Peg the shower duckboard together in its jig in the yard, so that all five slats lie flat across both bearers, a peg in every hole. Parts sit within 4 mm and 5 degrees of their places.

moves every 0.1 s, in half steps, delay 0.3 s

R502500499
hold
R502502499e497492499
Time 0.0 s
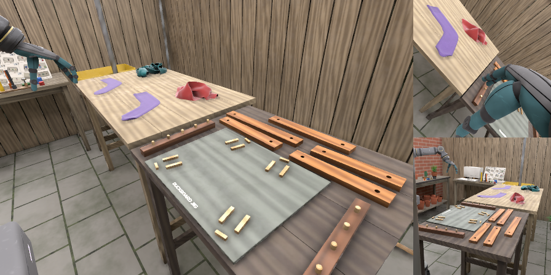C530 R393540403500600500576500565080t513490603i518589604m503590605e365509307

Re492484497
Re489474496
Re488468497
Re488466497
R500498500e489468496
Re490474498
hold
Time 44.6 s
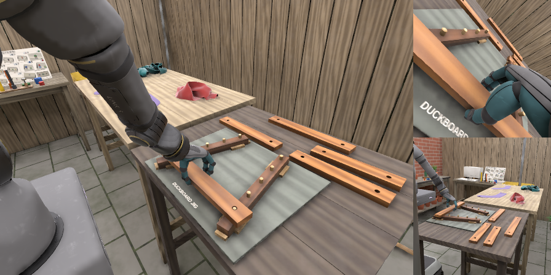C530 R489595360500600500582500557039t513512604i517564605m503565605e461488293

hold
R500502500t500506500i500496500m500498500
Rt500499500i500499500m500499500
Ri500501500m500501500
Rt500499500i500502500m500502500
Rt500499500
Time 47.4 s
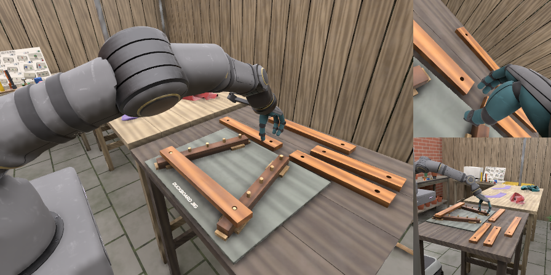C530 R546587395499600500582501557044t513510605i518567605m503568606e479518316

hold
hold
B508500500
B521500500
B536500500
B548500500
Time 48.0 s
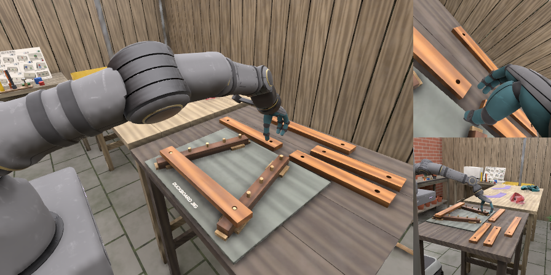C530 R548587396500600500582500557044t513510605i518567605m503568606e480522319

B557500501
B561500501
B561500500
B557500500
B548501500
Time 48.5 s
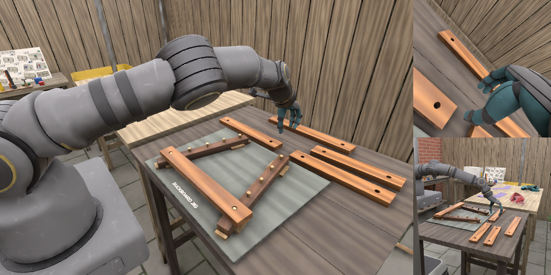C530 R564587407500600500582500557044t513510605i518567605m503568606e496522330

B536501500
B521500500
hold
hold
hold
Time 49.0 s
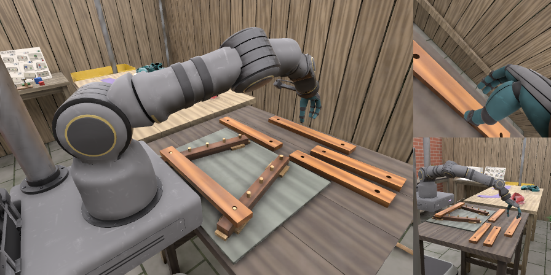C530 R586588422500600500582500557044t513510605i518567605m503568606e517522346

hold
R500532500t500498500i500503500m500502500
R500560500m500503500
R500572500i500503500
R500562500
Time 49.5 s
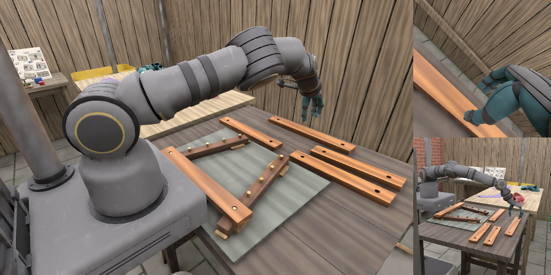C530 R587587423500600500582500557044t513510605i518567605m503568606e519522347

R498550501
R500542500
R499530498
hold
hold
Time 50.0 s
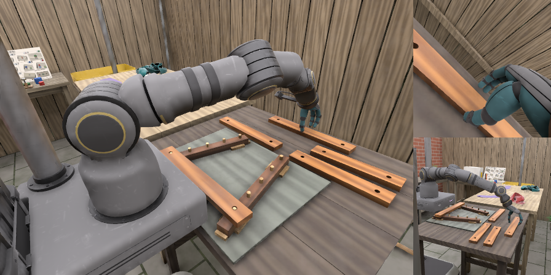C530 R587599423500600500582500557049t512509605i518570605m503570606e520528349

hold
hold
Rt500503500i500497500m500497500
Rt500505500i500495500m500495500
Rt500505500i500495500m500495500
Rt500505500i500495500m500494500
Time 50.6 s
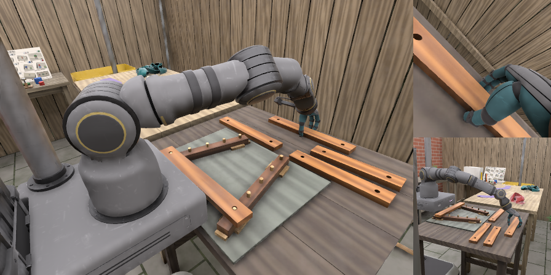C530 R587602423500600500582500557049t512509605i518570605m503570606e520530349

Rt500501500i500499500m500499500
Rt500505499i500497499m500498499
Rt501510499i500495500m500498499
Rt501512498i500494499m500496498
R500492500m500496499
R500462500t501512498i500492499m500495499
R497426499
R485402491
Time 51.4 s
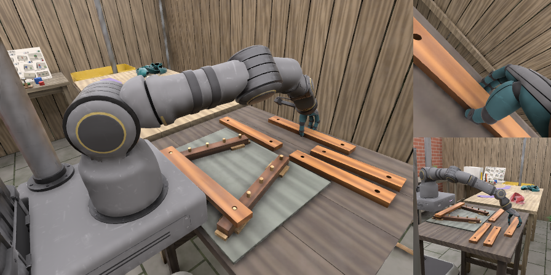C530 R587602423500600500582500557040t513513604i518566605m503566605e520530349

R467400479
R439426461
R412454444
R394482433
R387496427
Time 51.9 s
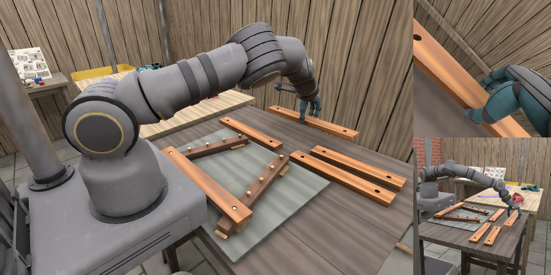C530 R584588422500600500582500557039t513513604i518565605m503566605e519521345

R384504424
R384506424
R382506425499498503500
R382506425
R382506425
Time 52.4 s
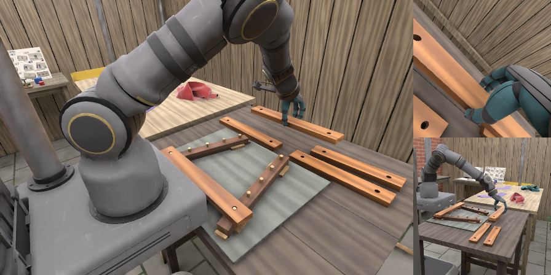C530 R563584409501600500582499557039t513513604i518565605m503566605e511499333

R383506427e424442472
R383506427e425450469
R389506431
R419506448
hold
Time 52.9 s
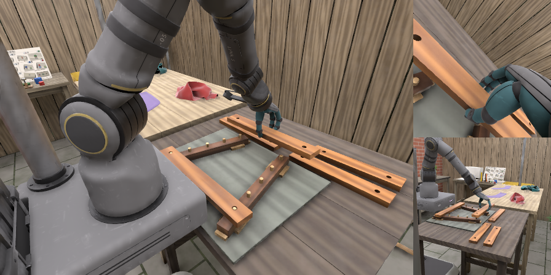C530 R540585394501600500582499558039t513513604i518565605m503566605e496484328

hold
hold
hold
hold
R500498500500498500500 B496500500
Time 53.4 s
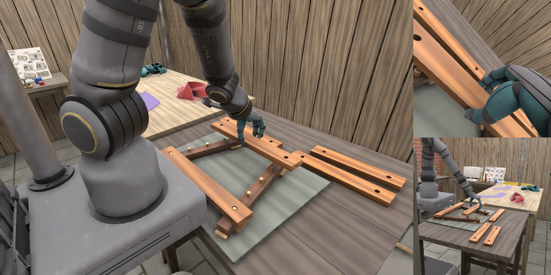C530 R527586387500600500582500558039t513513604i518565605m503566605e486478324

Rt500511498 B484500500
B468500500
B454500501
B447499501
B446499501
B453500501
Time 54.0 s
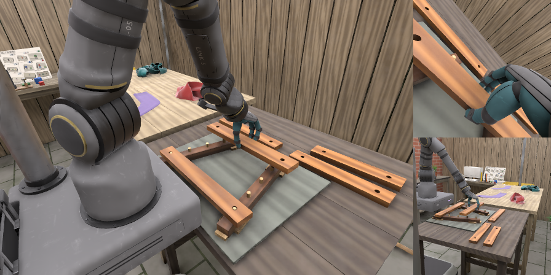C530 R522586383500600500581500558039t513513604i518565605m503566605e481478320

B465500500
B481500500
hold
hold
hold
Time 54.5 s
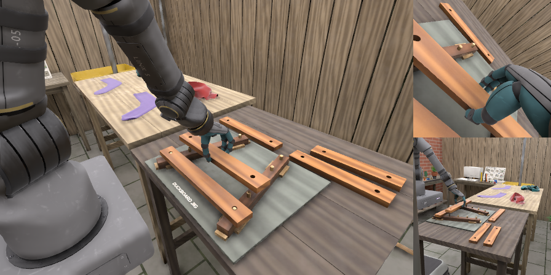C530 R501585369500600500581500559039t513513604i518565605m503566605e461478306

hold
hold
R502510499501502502500
R504518498503502501500
R504524498
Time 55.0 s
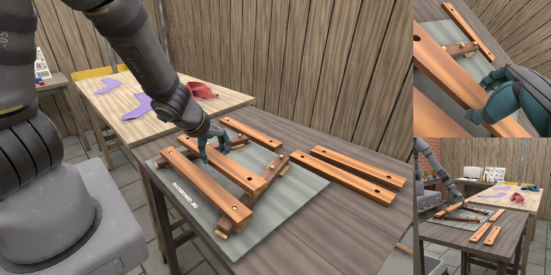C530 R501585368500600500581500559039t513513604i518565605m503566605e460478305

R502522499
R500518500
R500514500
R500512500
R500510500
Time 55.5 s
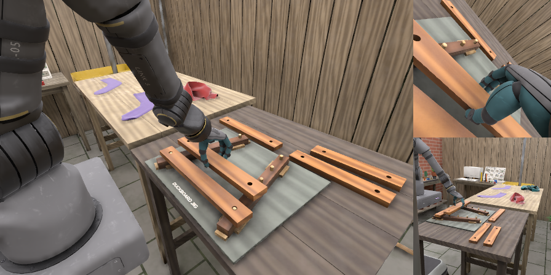C530 R501589368500600501582500558039t513513604i518565605m503566605e465481303

R500510500
R502510499
R502506499501500502500
hold
R500500500
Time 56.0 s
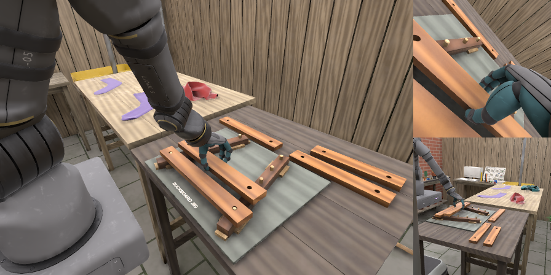C530 R501591368500600501582500558039t513513604i518565605m503566605e469484302

hold
hold
R500502500
hold
R502506499
R502508499
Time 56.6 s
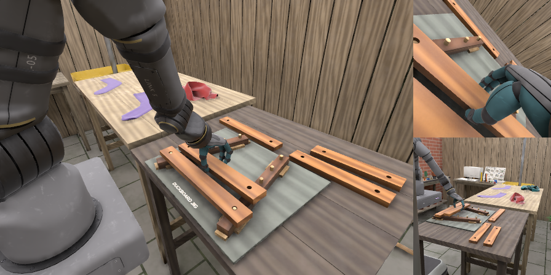C530 R501592368499600501582500558039t513513604i518565605m503566605e470484302

R500510500
R500510500
hold
hold
hold
